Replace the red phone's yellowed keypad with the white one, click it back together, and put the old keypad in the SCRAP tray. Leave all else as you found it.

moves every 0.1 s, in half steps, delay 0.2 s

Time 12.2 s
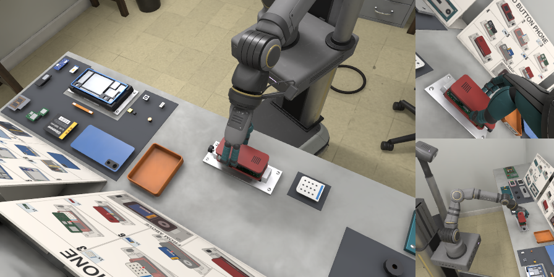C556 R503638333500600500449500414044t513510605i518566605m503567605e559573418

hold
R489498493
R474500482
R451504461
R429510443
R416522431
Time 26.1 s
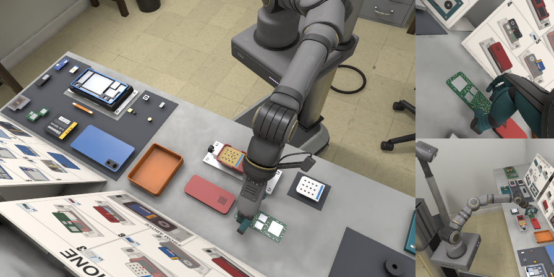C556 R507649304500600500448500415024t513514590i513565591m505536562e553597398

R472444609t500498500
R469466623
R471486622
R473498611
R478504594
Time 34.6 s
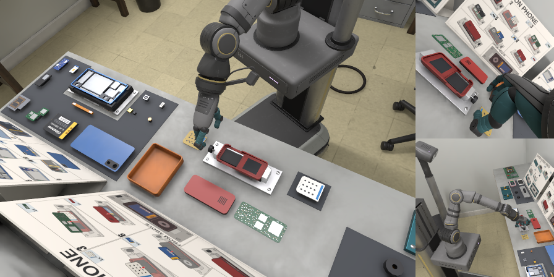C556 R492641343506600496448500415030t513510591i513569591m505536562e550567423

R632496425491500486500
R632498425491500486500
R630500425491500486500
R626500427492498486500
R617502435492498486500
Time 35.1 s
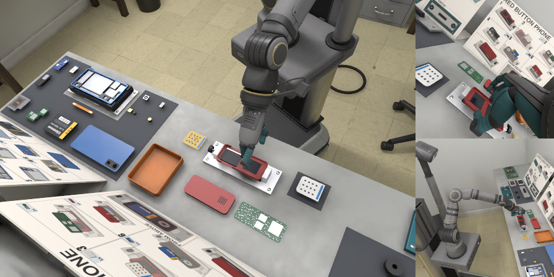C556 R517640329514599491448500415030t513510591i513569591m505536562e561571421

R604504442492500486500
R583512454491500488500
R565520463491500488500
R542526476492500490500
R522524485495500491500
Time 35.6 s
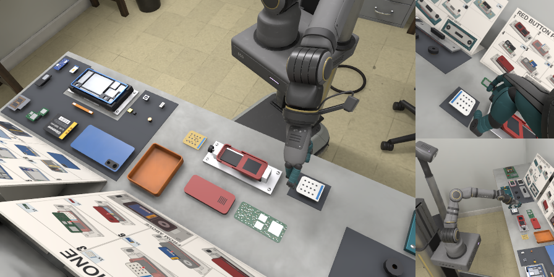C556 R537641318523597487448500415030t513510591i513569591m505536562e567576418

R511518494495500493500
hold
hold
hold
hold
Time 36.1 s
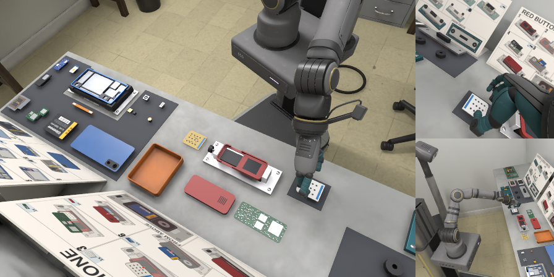C556 R540645316526595484448500415030t513510591i513569591m505536562e567577417

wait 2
R498510501
R497522499
R497536499
R499542498
R500536500
R500528500
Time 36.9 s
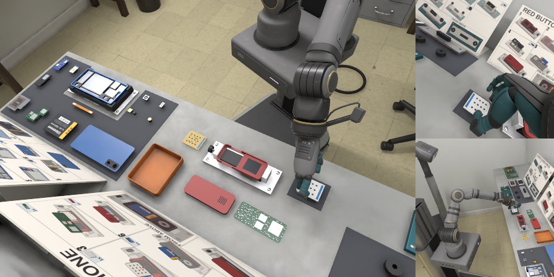C556 R540648316526595484448500415030t513510591i513569591m505536562e566578416

R498516501
hold
hold
Rt500503500i500497500
Rt500505500i500495500
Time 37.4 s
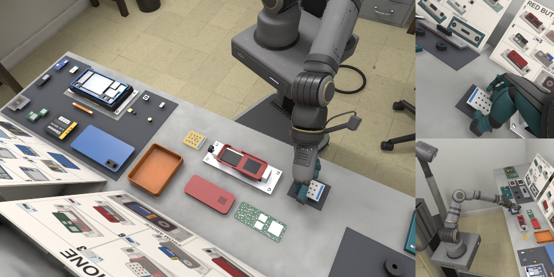C556 R540653316527595484448500415030t513510591i513569591m505536562e566579415

hold
Rt501505500i501495500
Ri501495500
Rt500501500i500497500
Rt499501499i500497499
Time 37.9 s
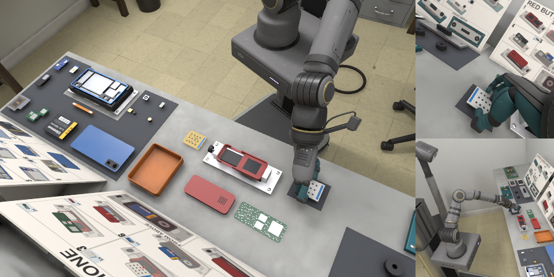C556 R540653316526595484448500415023t514515591i514564592m505536562e566579415

Rt500504498i501495498m500500498
Rt500507498i501492497m500500497
hold
Rt500508498i501491497m500500497
Rm500500497
hold
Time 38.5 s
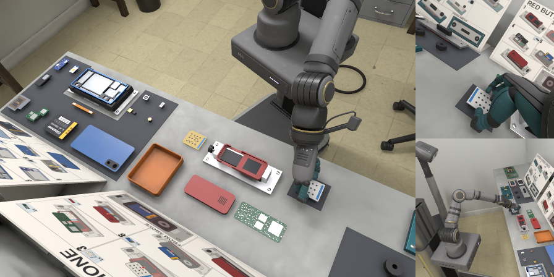C556 R540653316526595484448500415023t513514591i513563592m505536559e566579415

Rm500500497
hold
R498498501
R498494501m500500498
R496486501
R493470503503500501500
R482452509504500500500m500501499
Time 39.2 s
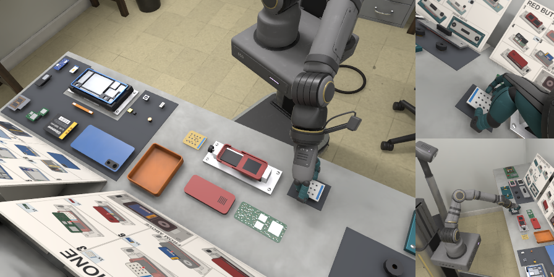C556 R540652316526595484448500415023t513514591i513563592m505536554e566579415

R456440521507500502500
R424436537507500502500
R395446550510500503500
R375462560510500503500
R368478565510500503500t500507499i501492498
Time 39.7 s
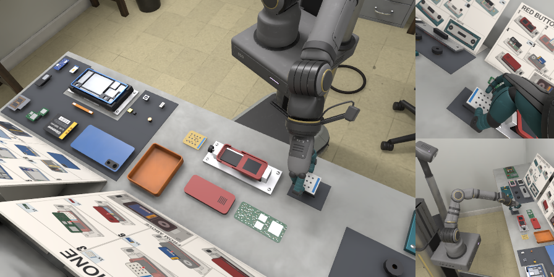C556 R532642320525596487448502415024t513514591i513563592m505537553e564575418

R368490565510500503500t500504499i501495499e439476504
R378498561510498503500
R390502554510498503500t500505498i501494498
R410510545510500503500
R429518533510500503500t500506499i501493498
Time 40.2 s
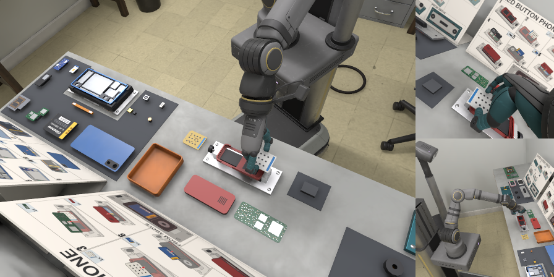C556 R509640331524597493449507415024t513514591i514563592m505537553e553571418

R453522522510500503500
R471522513t500507498i501492497
R486516508505500502500
hold
hold
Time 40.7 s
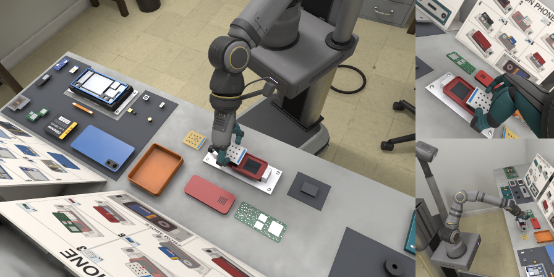C556 R499643335522597498448510415024t513514591i514563592m505537553e550572416

Rt500506498i501493498
Rt500504499i501496499
Rm500500501
hold
hold
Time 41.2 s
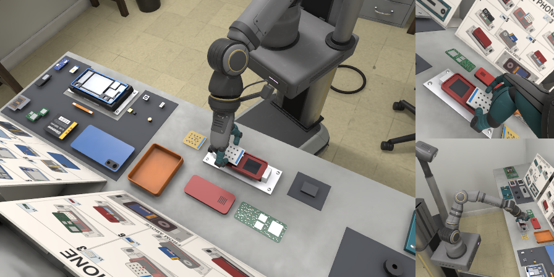C556 R499644336521598499448510415024t513514591i514563592m505537553e550572415

R497502503
R497504503
R497508503
R499510503
R498508501498500501500
R497506497
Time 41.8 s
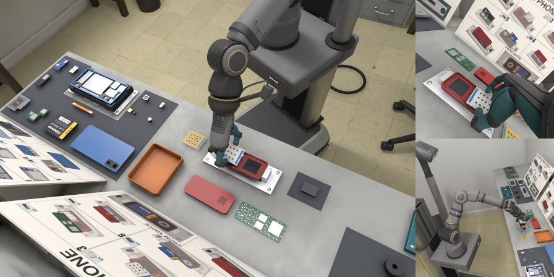C556 R499645336522598499448510415024t513514591i514563592m505537554e550573415

R497506497491500504500
R497506499486500508500
R499508503484500508500
R500506504486500508500
R501506504491500505500
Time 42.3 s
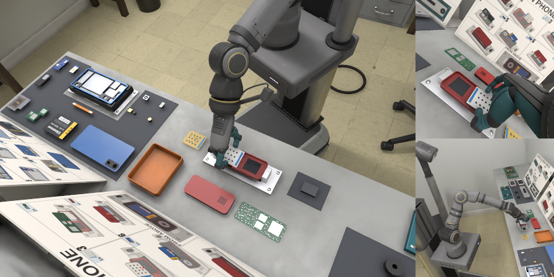C556 R499647335519598493448504415024t513514591i514563592m505537554e549571417

R503504501
R503506501
R502506499t501503499
R500506500t500501500i500499500
Rt500499500i500501500
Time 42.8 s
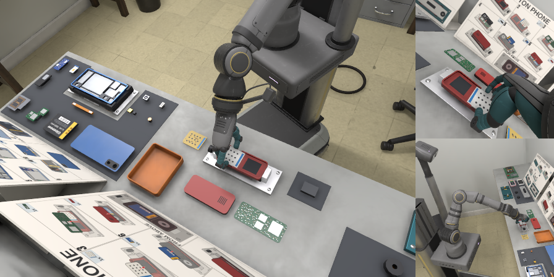C556 R499648336516598490448500414024t513514591i514563592m505537554e549570418

Rt499498500i500502500
Rt499497500i500503500
Rt498496500i499505500m500499503
Rm500499505
hold
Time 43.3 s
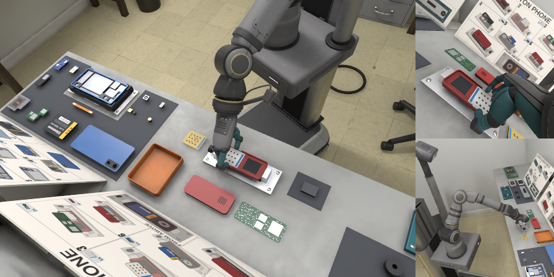C556 R499648335517598490448500414028t512511591i514566592m505537555e549570418

Rt501499500m500500504
Rm500500503
Rt501500500m500500503
hold
hold
R499488503
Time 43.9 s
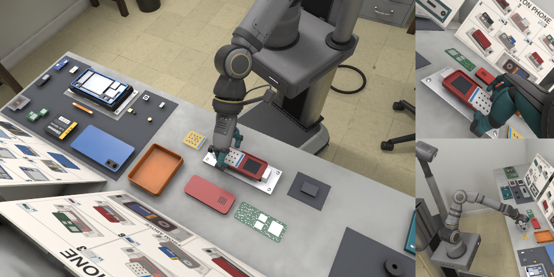C556 R499649335516598490448500414031t513509591i513569592m505536562e549570418

R500478500
R503462486501500504500
R508452465502502506500
R516454430505502509500
R523464402505502509500
R529478384506502511500
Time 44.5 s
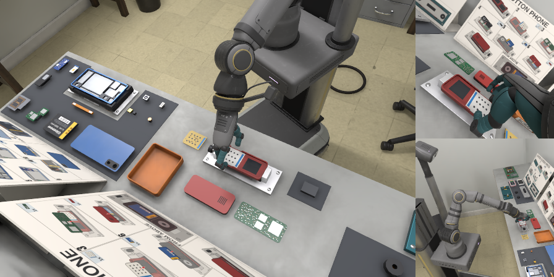C556 R500643333515598490448499415031t513509591i513569592m505536562e552572417

R530490380506502511500
R529500389507500512500
R527508400507500512500
R522518421507500512500
R516524441506502511500
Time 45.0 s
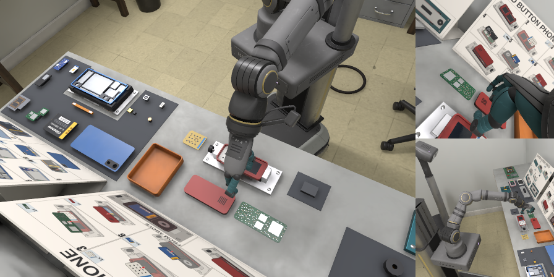C556 R505640312508600495447500415031t513509591i513569592m505536562e554587403

R511526462505502509500
R507522478505502507500
R503516490504500505500
R499508498501500504500
hold
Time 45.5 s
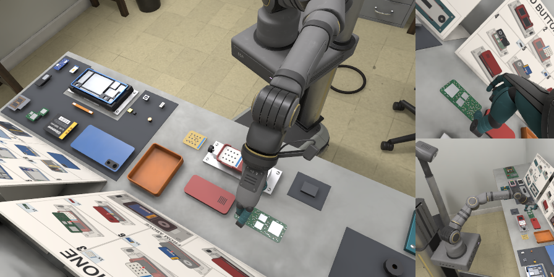C556 R508644303502600500446501416031t513509591i513569592m505536562e552597398

hold
hold
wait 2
R498514501
R498530501
R498550501
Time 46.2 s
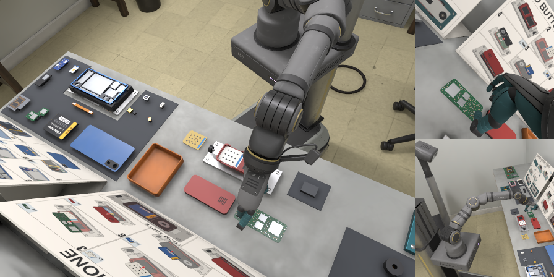C556 R508645303500600500446500416031t513509591i513569592m505536562e553597397

R499558503
R499552503
R499540503
hold
R498512501
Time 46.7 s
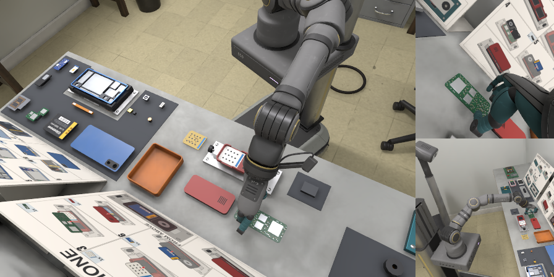C556 R508654303500600500446500416031t513509591i513569592m505536562e554600397

R498504501
Rt501502499i500498499
Rt501504500i501495500
Ri500495500
Rt500505500i500495500
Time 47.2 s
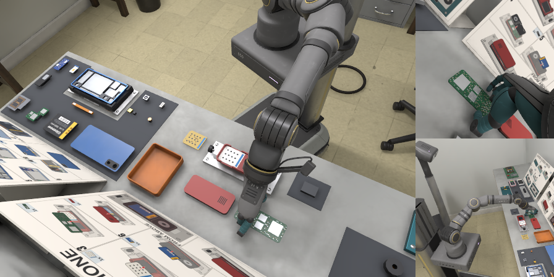C556 R508656303500600500446500416028t513511591i513567591m505536562e554600396

Rt500504500i500495500
Rt500502500i501495500
Rt500503499i501496499
Rm500500499
Rt500506498i500495498m500500498
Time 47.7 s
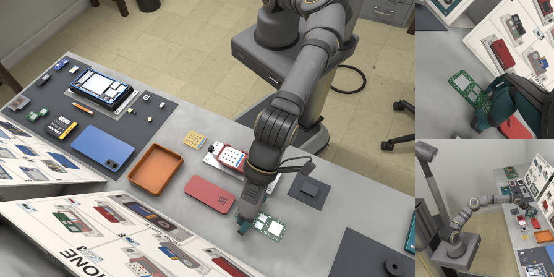C556 R508656303500600500446500416024t513513591i514563592m505536562e554600396

Ri500494498
R498498501t501507499i501493498m500500498
hold
Rt500508498i501491497m500500498
hold
Rt500509498i501490497m500500498
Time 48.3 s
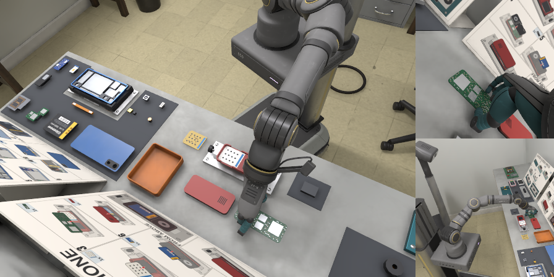C556 R508656303500600500446500416023t514514591i513563592m505536558e554600396

hold
Rt501511497i502489496m500501498
hold
Rt500512497i502488496
R499498503
R499496503t500513496i502487495m500500499
hold
R498494501t501515496i502485495m500500498
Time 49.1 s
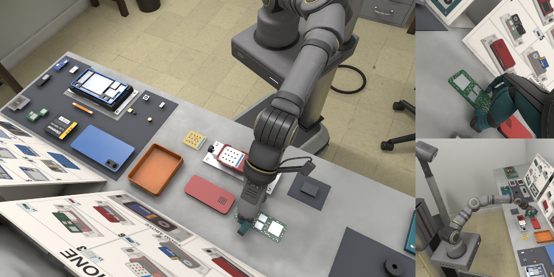C556 R508655303500600500446500416024t514514591i514563592m505537556e554600396

R500492500
R498486501t501516495i503484494
R499478503
R498458507502500499500
R496436517i502483493m500501499
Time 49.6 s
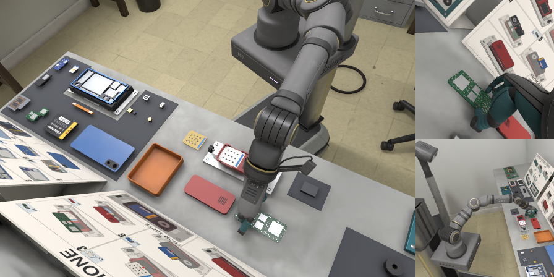C556 R508654303500600500446500416024t514514591i515563592m505537554e554600397

R490420542504498499500
R483416573504498499500
R475432603506498498500
R470456620506498498500e526408569
R471478622507498497500e520418570
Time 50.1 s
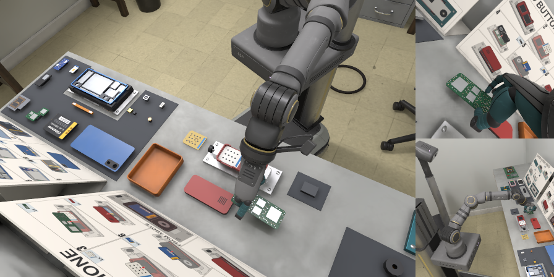C556 R506641311501600502447502415024t514514592i514563592m505538553e556590402

R475494614508498499500e513430563
R479506598508498499500
R483512579508498499500
R489518555
R491518533506500498500
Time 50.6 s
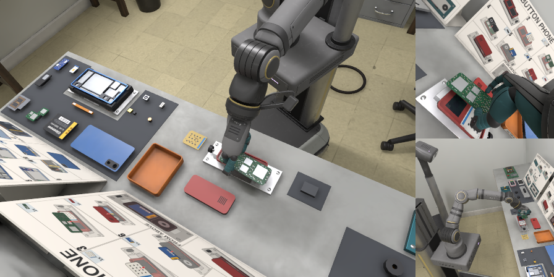C556 R501639331501600505448505415024t514514592i514563592m505538553e559577413

R496514517
R496508508504500499500
hold
hold
hold
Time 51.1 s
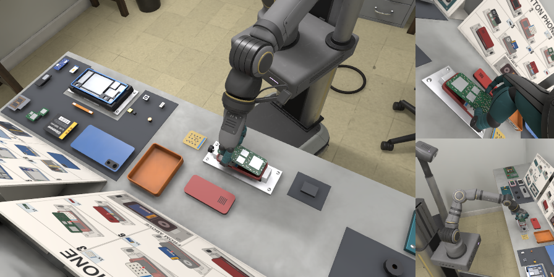C556 R500641335502600508448508415024t514514592i514563592m505538553e559576414

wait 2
R495506504496500495500
R493512505495500491500
R493516505495500491500
R495514504495500493500
R496510500
R497508499497500499500
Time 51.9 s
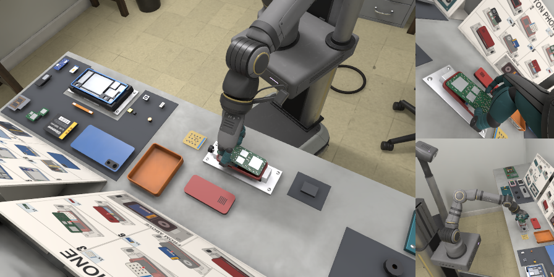C556 R500643335505600506449508415024t514514592i514563592m505538553e557575415

R497506499493500503500
R499504503486500508500
R501504502
R504504500489500506500
R503512501
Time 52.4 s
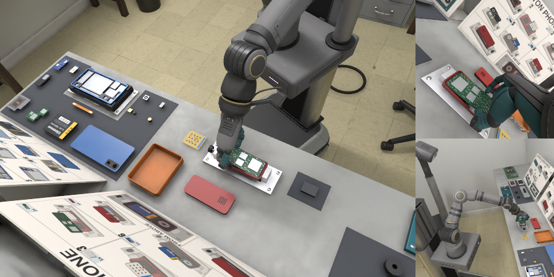C556 R500645335505600502449504414024t514514592i514563592m505538553e556574416

R500516500t500513496i502487495
R499514503t500504499i500495499
R497510503t500499500i500501500
Rt500498500
Rt500497500i500503500
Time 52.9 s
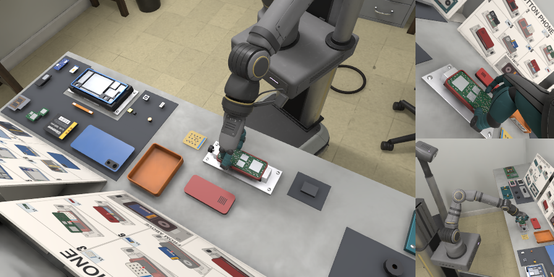C556 R500647335502600499449500414024t514514592i514563592m505538553e557573416

Rt500497500i500504500m500500501
Rt499497500i499505500m500499504
Rt499498499i499504499m500498506
Rm500499506
Rm500500505
